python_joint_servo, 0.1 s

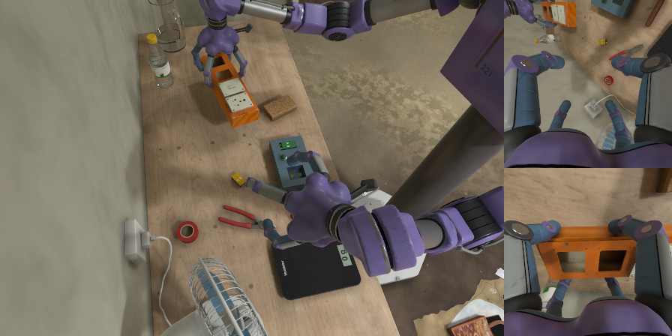R joints 40 37 66 84 -136 -9, 641 -585 99, 6 4 -100, 69 72 7, 127, tips 0 -78 179, 69 -9 179, -7 69 179, -68 9 178. L joints 50 -5 82 99 -139 45, 708 27 320, 17 -72 -67, -75 35 -57, 120, tips 0 70 179, 70 0 178, 0 -70 178, -70 0 179. Camera 884 283 947, -20 -46 -86, -92 39 0
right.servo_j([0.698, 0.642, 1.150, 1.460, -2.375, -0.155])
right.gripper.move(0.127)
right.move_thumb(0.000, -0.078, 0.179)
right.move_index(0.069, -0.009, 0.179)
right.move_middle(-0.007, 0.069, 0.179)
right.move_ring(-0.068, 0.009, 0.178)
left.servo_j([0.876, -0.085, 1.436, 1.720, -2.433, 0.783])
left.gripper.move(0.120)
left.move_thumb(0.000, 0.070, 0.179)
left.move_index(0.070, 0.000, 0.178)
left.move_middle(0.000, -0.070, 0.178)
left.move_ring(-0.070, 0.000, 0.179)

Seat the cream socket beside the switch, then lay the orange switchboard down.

right.servo_j([0.681, 0.666, 1.076, 1.401, -2.255, -0.271])
right.gripper.move(0.112)
right.move_thumb(-0.002, -0.059, 0.178)
right.move_index(0.040, 0.019, 0.172)
right.move_middle(0.020, 0.042, 0.172)
right.move_ring(-0.041, -0.020, 0.172)
left.servo_j([0.877, -0.084, 1.436, 1.721, -2.434, 0.784])
left.move_thumb(0.000, 0.071, 0.178)
left.move_index(0.069, 0.000, 0.178)
left.move_middle(0.000, -0.069, 0.178)
left.move_ring(-0.071, 0.000, 0.179)
